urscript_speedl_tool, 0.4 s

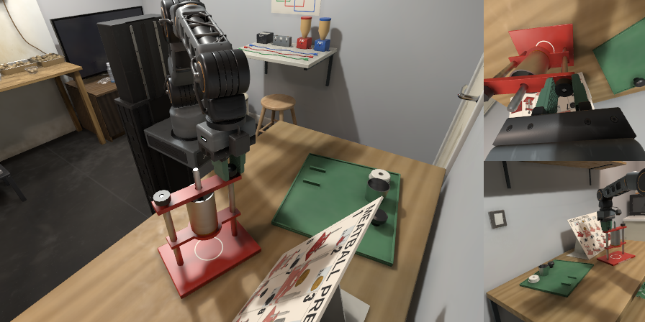R -38 330 438, -1 100 1, 79 1 62, 27. Base. Camera 545, -2 58 81, 100 4 0

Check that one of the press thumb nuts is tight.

speedl(in_tool([0.001, -0.002, 0.000, -0.01, -0.01, 0.01]), a=5)
rq_move(141)
set_base([0.000, 0.000, 0.000])
